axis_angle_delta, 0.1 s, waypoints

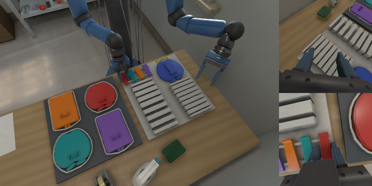R 398 -88 32, 31 4 -95, 14 -99 0, 33. L 614 258 169, 45 -52 -73, -77 -64 -2, 60. Base. Camera 901 -142 741, -47 14 -87, 29 96 0

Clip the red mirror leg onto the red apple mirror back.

right position: 0.0 0.0 0.0; rotation: -0.73 0.30 0.61 0.5; gripper: 0.0
left position: 0.0 -0.1 0.0
base: 0.0 0.0 0.0
